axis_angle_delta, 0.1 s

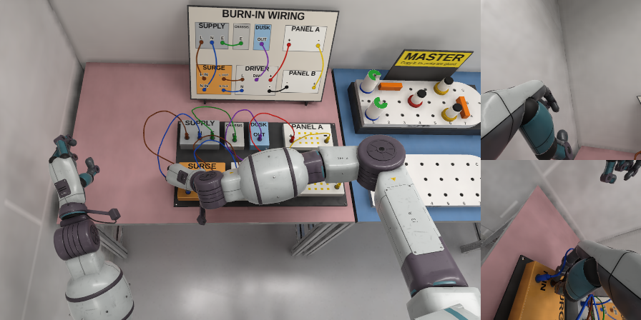R 676 159 68, 38 -27 -89, 60 80 1, 0, tips 22 48 153, 34 68 155, 9 69 154. L 735 429 280, 82 -23 -52, -57 -35 -75, 28, tips 24 -25 133, 25 -92 135, 9 -54 93. Base. Camera 216 198 1201, 38 -18 -91, -28 -96 7

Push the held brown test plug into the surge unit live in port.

right position: 0.0 -0.1 0.0; gripper: 0.0; thumb: 0.1 1.7 -0.6; index: -0.3 -1.0 -0.4; middle: -0.1 -0.8 -0.4
left position: 0.0 0.0 0.0; gripper: 2.8; thumb: 0.0 0.0 0.0; index: 0.0 0.0 0.0; middle: 0.0 0.0 0.0
